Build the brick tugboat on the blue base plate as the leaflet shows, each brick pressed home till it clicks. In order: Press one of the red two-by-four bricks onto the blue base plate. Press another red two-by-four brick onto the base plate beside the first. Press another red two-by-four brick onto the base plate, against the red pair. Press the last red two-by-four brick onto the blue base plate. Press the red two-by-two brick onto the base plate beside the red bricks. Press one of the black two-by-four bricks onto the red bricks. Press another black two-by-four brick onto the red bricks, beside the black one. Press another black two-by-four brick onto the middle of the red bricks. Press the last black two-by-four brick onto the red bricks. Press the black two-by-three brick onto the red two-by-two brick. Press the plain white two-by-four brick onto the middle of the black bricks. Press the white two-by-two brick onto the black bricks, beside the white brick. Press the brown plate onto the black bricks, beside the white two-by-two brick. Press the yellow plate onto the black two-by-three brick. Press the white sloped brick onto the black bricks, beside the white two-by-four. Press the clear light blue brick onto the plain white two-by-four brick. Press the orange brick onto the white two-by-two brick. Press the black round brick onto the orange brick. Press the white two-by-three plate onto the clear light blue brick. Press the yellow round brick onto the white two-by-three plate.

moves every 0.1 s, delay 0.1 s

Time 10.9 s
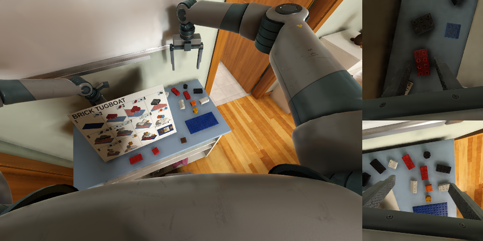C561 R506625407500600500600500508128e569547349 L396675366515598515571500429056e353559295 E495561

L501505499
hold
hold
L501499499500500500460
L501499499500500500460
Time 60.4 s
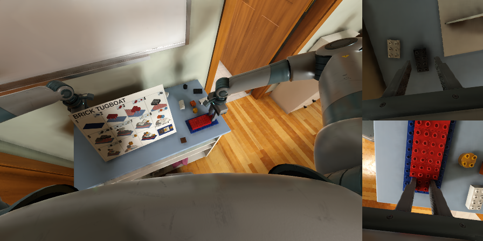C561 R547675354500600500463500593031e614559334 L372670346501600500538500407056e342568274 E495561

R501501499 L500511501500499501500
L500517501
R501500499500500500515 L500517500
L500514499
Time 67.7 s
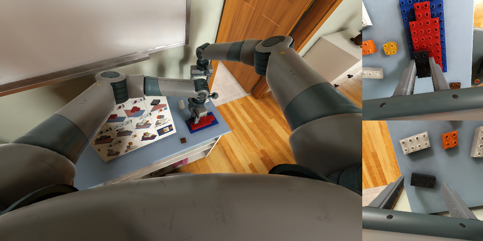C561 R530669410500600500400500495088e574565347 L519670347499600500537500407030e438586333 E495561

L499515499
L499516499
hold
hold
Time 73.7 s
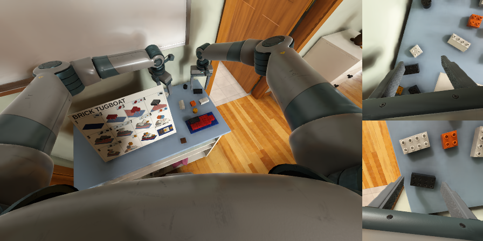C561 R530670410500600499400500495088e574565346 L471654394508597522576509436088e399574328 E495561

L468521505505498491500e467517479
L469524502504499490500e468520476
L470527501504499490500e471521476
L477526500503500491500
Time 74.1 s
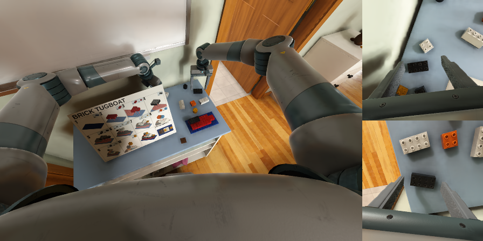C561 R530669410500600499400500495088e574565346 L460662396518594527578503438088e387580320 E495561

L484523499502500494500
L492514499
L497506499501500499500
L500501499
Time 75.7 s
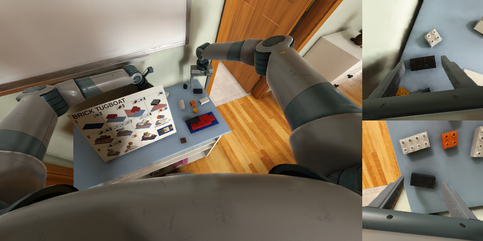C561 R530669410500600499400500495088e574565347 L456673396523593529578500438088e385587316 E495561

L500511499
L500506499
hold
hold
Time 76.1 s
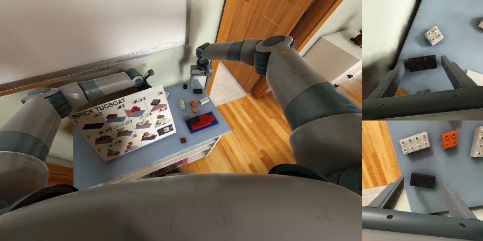C561 R530669410500600499400500495088e574565347 L456676396523593529579500438088e386589316 E495561

hold
L500498499500500500460
L500498499500500500460
L500498499500500500460
L500499499500500500490
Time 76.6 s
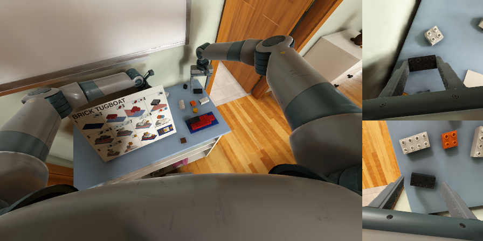C561 R530669410500600499400500495088e574565347 L456676396523593529579500438062e386589316 E495561

L500499499500500500490
L500499499500500500490
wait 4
L502488498
L504477498
L509465497499497500500e500482508
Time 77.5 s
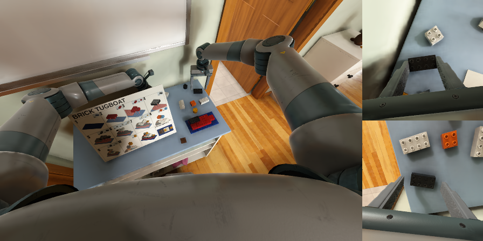C561 R530669410500600499400500495088e574565346 L457673396523593529579500438062e385587316 E495561

L515459495497495500500
L523454492495492501500
L528451491494491501500
L529454491494490501500
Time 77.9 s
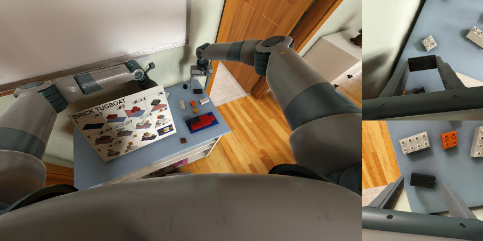C561 R530670410500600499400500495088e574565347 L462661395521594527582498444062e387580320 E495561

L528458491494490501500
L528461490495489501500
L531461488495488501500e524481518
L537461485496484501500e530480520
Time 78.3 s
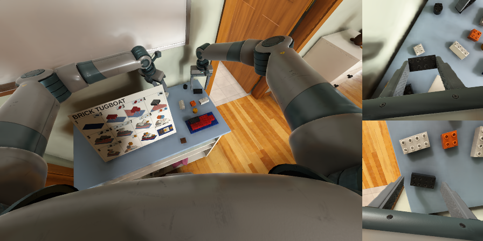C561 R530670410500600499400500495088e574565346 L473645391516596523590495457062e393574325 E495561

L543462482496481501500
L547471474498478502500
L547481468499477502500
L546495461501477502500
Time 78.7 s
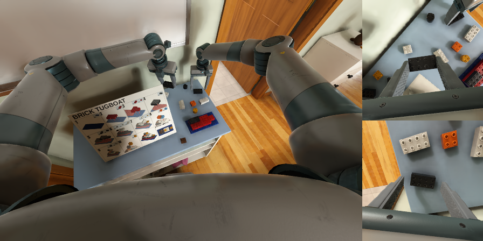C561 R530670410500600499400500495088e574565346 L488635383508597523598496480062e405569332 E495561

L544504456502478502500
L542515452503479502500
L539521451503480502500e544523503
L537528450504482502500e545526500
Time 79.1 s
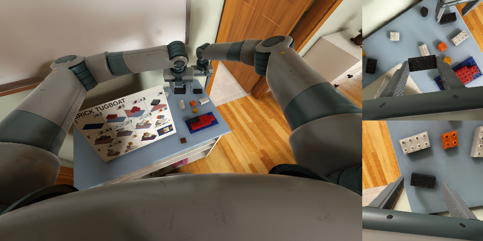C561 R530670410500600499400500495088e574565347 L501637370500596527600499503062e420575334 E495561

L535531449504483502500e546529497
L533534449505484502500
L531535450505485501500
L528535455505487501500
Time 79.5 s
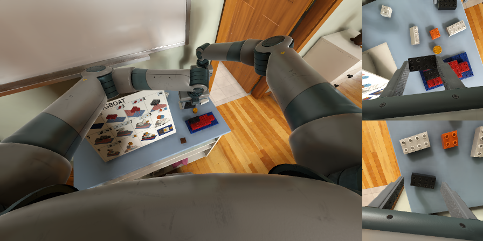C561 R530670410500600499400500495088e574565347 L513648353492595531597501523062e436586332 E495561

L524533460505489501500
L517529470504492501500
L511524479502495500500e518518490
L505515489501497500500
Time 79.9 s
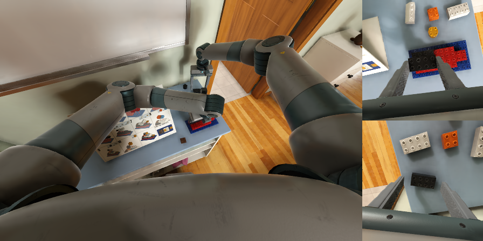C561 R530669410500600499400500495088e574565347 L521661340486593535593500536062e447596327 E495561

hold
L500501498
hold
hold
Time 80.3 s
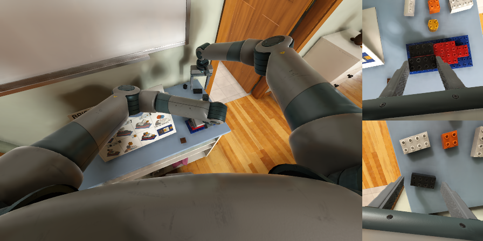C561 R530669410500600499400500495088e574565347 L522663339486593535593500537062e448597327 E495561

L500504500
L499508501500500499500
L499512501
L499511500
L499510500
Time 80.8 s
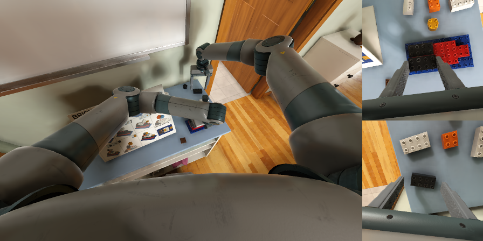C561 R530669410500600499400500495088e574565347 L522666339486593535593500537062e448598326 E495561

L498508501
L498506500
L499505500
L499506500
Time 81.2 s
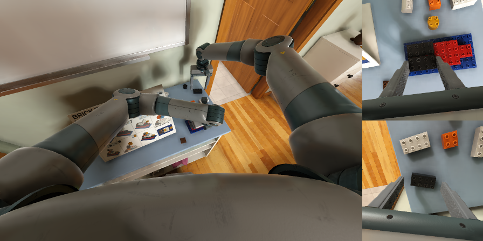C561 R530669410500600499400500495088e574565347 L522669339486593535593500537062e447600325 E495561

L499508500
L499511501
L498515501
hold
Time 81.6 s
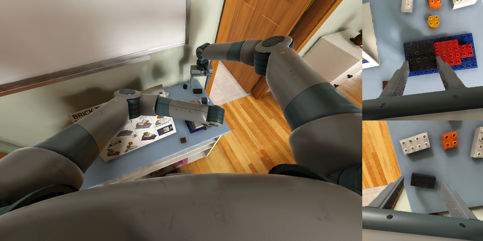C561 R530669410500600500400500495088e574565347 L522669340486592535593500537062e448600326 E495561

hold
L498516501
hold
hold
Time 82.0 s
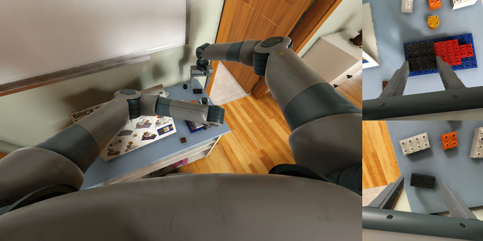C561 R530669411500600500400500495088e573566348 L522669341486592536593500537062e448600326 E495561

L498505500e497499501
L499495499
L499493499
hold
hold
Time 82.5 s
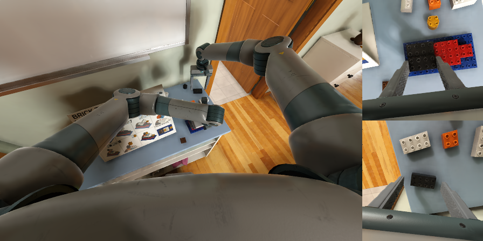C561 R530670410500600499400500495088e574565346 L522668339486593535593500537062e447599325 E495561

hold
hold
hold
hold
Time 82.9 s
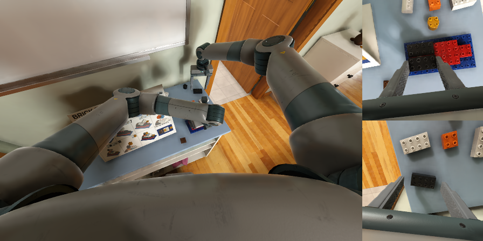C561 R530669410500600500400500495088e574565347 L522668340486593535593500537062e447599326 E495561

hold
hold
hold
L498499499
hold
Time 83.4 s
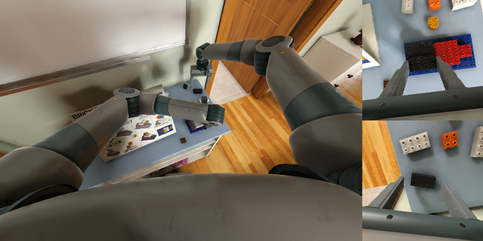C561 R530669410500600499400500495088e574565347 L522668339486593535593500537062e447599326 E495561

hold
hold
L499500499
L499501499
L499502499
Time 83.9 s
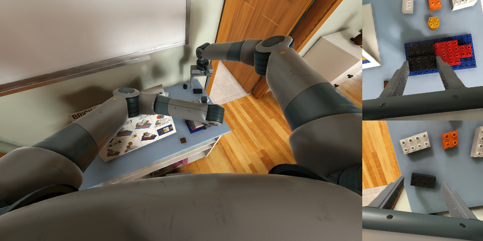C561 R530669410500600499400500495088e574565347 L522668340486593535593500537062e447599326 E495561

L499503499
L499503499
L499504499
L499505500
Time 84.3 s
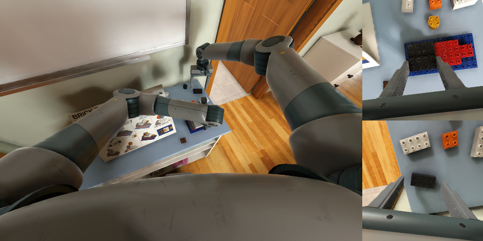C561 R530669410500600499400500495088e574565347 L522669339486593535593500537062e447600325 E495561

L499507500
L499511501
L499515502
hold
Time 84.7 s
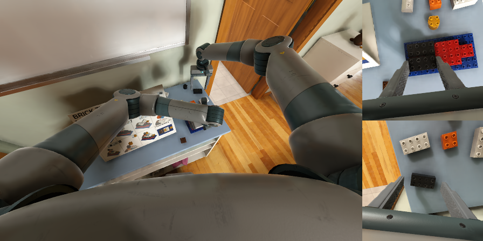C561 R530669411500600500400500495088e574565348 L522670341486592536593500537062e448600326 E495561

hold
hold
hold
hold
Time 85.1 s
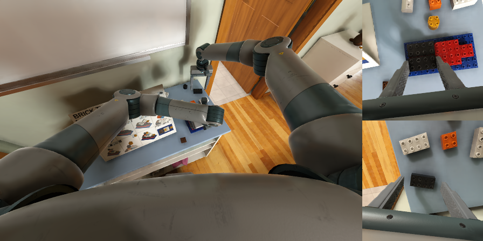C561 R530669411500600500400500495088e573566348 L522669341486592536593500537062e448600326 E495561

L498505500
L499495499e498495503
L499493499
hold
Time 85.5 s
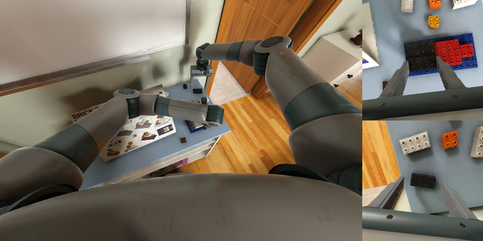C561 R530670410500600499400500495088e573565346 L522669340486593535593500537062e447599325 E495561

hold
hold
hold
hold
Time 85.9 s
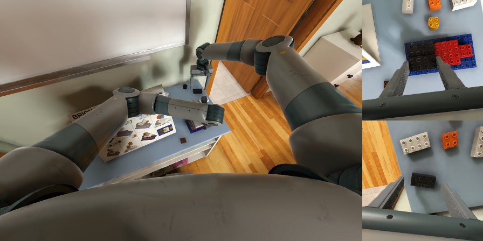C561 R530669410500600500400500495088e574565347 L522668340486593535593500537062e447599326 E495561

hold
hold
L499500499
L500501500500501500500
L500502500
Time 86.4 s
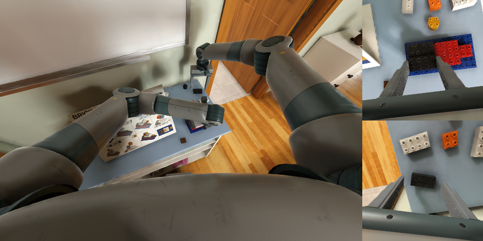C561 R530669410500600499400500495088e574565347 L522668340486593535593500537062e447599326 E495561

L499503500
L499503499
L499504499
L499505500
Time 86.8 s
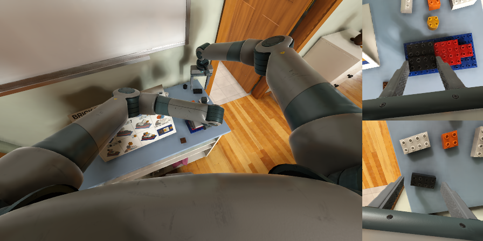C561 R530669410500600499400500495088e574565347 L522669340487593535593500536062e447599325 E495561

L499507500
L499511501499500500500
L498514501
hold
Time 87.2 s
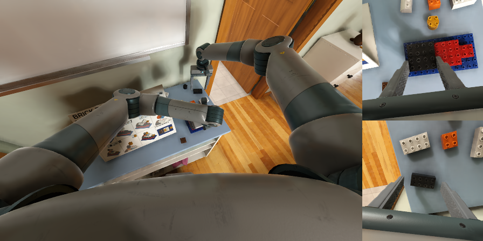C561 R530669410500600500400500495088e574565347 L522671341487593535593500536062e448600326 E495561

L498512501
hold
hold
R495493498500502501500 L498506500
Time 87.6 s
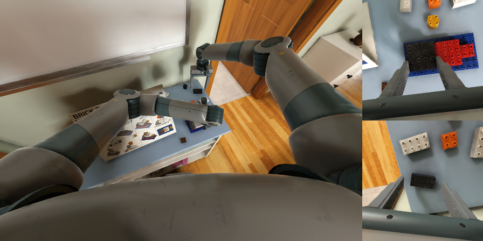C561 R530669411500600500400500495088e573565348 L522671341487593535593500536062e448600326 E495561

R489487496500505503503 L499501499
R478485491500511505500 L499500499
R468487487499516507500 L499500498500500500515
R457491482498520509500e494498502
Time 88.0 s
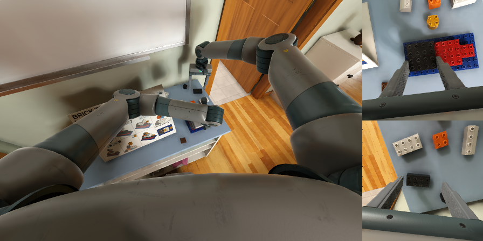C561 R522665407494600499401494509091e575563347 L522670340487593535593500536078e447600325 E495561

R450495480497523510500 L498499498
R447498478496524511500 L499490499
R446499478495525511500 L499479499
R447500479494525511500e488509500 L498464500e499479511
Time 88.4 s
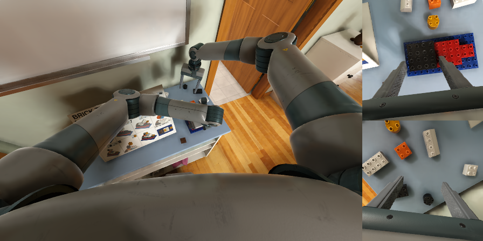C561 R504665400481598498409483538091e573563347 L522666340487593535593500536077e447599325 E495561

R447499479493525511500e487509500 L496452499499500500500e498458521
R447499479492524511500e486510500 L490441499e494438528
R446499478492524512500e486512499 L483436497497500499500e487423531
R447500479491524511500e485513499 L471438496495499498500e472429524
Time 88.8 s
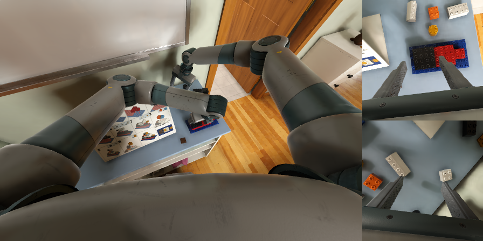C561 R486665393467594497427477564091e569566347 L518647340488593533593500536077e445581334 E495561

R448499479490524511500e484514499 L460444494494499498500e457433518
R447499479489523511500e482515498 L449457492492500497500e442451509
R447498479489523511500e482515498 L441468492491500497500e431467501
R447499478488522511500e481516497 L436479491490500497500e423483493
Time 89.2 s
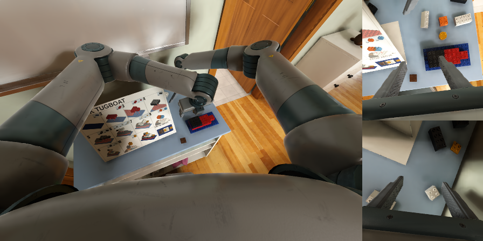C561 R468665387455589496451479584091e564569347 L501633338491596525593499536077e428562338 E495561

R447499478487522511500e479516497 L434484491489499497500e421489486
R449499479486521511500 L434485491490500497500
R450499480486520510500 L435486491490500497500
R455500482487518509500 L435486491490500497500
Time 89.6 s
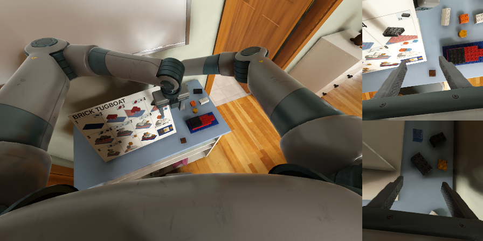C561 R450665380443582495476489596091e558575346 L479628335495599513593500536077e401559332 E495561

R460502484488516508500 L437487492490499497500
R470505487491512506500 L442489492491499497500
R479507490493509505500e486515495 L450492493492500497500
R489506494 L462498494494500498500
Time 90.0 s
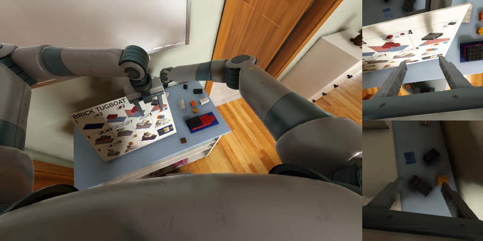C561 R440667376437578495490499599091e553580344 L461624333499600504593499537077e378557320 E495561

L474502496496500499500
L486503498
hold
hold
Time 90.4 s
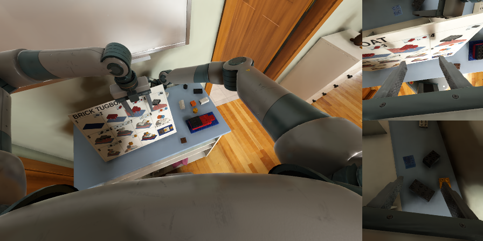C561 R439668376436577495492500600091e552580344 L454625333500600500593500536077e371557315 E495561

hold
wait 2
L502499499
R502498499 L503499499
hold
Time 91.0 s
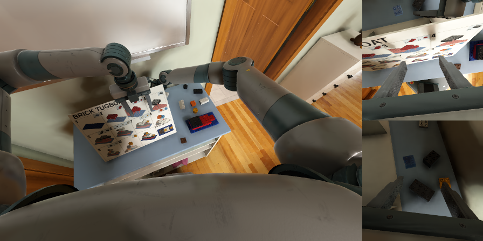C561 R439668376436577495491500600091e552580344 L454625333500600500593500537077e372557315 E495561

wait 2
R501499499
hold
R501503499
R501508500
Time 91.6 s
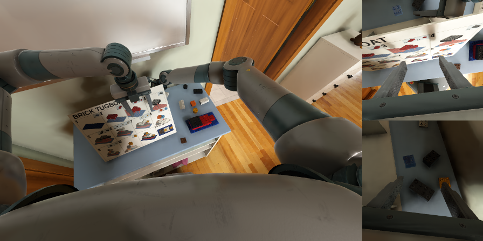C561 R439668376436577495491500600091e552581344 L454625333500600500593500537077e372557315 E495561

R501514500
R501518500
R501517499
R501513499
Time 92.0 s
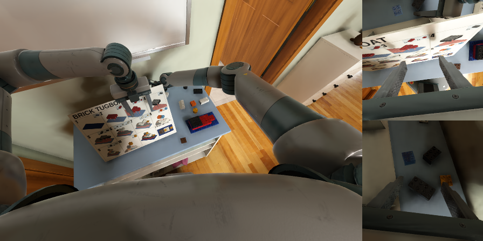C561 R439674376436577495491500600091e550586342 L454625333500600500593500537077e372557315 E495561

R501507499
R501503499
hold
hold
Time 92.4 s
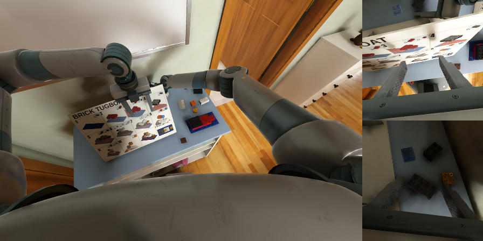C561 R439676376436577495491500600091e549588341 L454625333500600500593500537077e372557315 E495561

R501499499500500500460
R501499499500500500460
R501499499500500500460
R501499498500500500490
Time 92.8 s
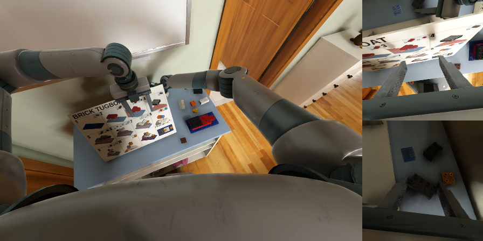C561 R439676376436577495491500600070e549588341 L454625333500600500593500537077e372557316 E495561

R501499498500500500490
R501499498500500500490
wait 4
R503489499
R508479500
R524470502e527477510
